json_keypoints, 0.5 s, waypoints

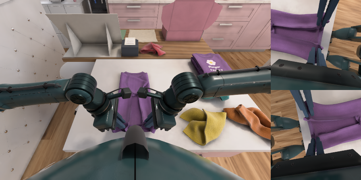R 302 -47 881, 0 37 -93, 100 1 0, 6. L 300 50 881, 0 -38 -92, -100 0 0, 8. Base. Head 0 49. Camera 108 0 1289, 66 0 -75, 0 -100 0
{"right": {"points": [302.3, -92.3, 992.4, 289.6, -47.6, 881.0, 315.2, -47.4, 881.2]}, "left": {"points": [300.1, 96.0, 991.6, 285.9, 50.1, 880.8, 313.6, 50.2, 880.7]}, "base": [0.0, 0.0, 0.000], "head": [-0.002, 0.852]}

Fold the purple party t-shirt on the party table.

{"right": {"points": [280.4, -92.5, 1054.5, 266.9, -47.8, 943.1, 294.1, -47.6, 943.2]}, "left": {"points": [279.4, 95.4, 1055.0, 264.5, 50.5, 943.8, 292.1, 50.5, 943.5]}, "base": [-0.1, 0.2, 0.000]}
